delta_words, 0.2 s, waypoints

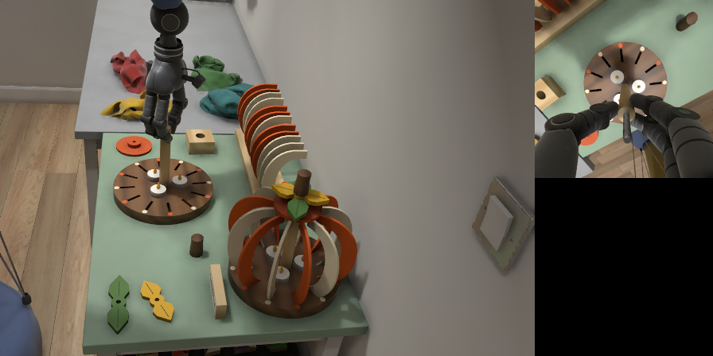R -146 647 1087, 0 100 0, -41 1 -91, 13, tips 0 -18 177, 15 17 179, -15 17 178. Base. Camera 830, 8 57 82, 99 -13 0

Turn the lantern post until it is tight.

R right 1 up 1 near 2 cw 25 close 13t500508497i500493498m500495498 B500500500
